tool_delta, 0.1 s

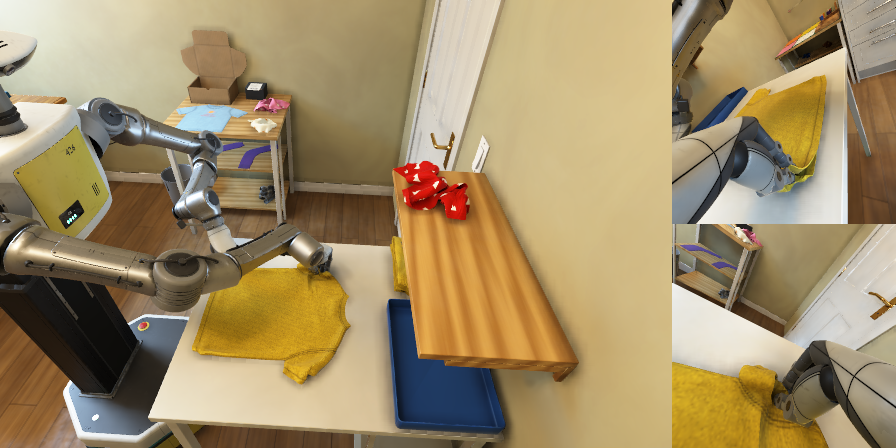R -30 901 798, 1 100 1, 35 -1 94, 0, tips 18 47 131, 18 63 135, 6 59 134, -11 57 132. L -325 889 781, 2 100 -3, -63 4 78, 0, tips 18 -46 134, 26 -56 136, 5 -55 135, -11 -52 132. Base. Camera 1697, 2 65 76, 100 -4 0

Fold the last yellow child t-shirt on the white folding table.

R499499504501500500500t503528485i503477490m500492496r500500500 L500500500500500500500t505462478i493525487m501513493r500500500 B500500500
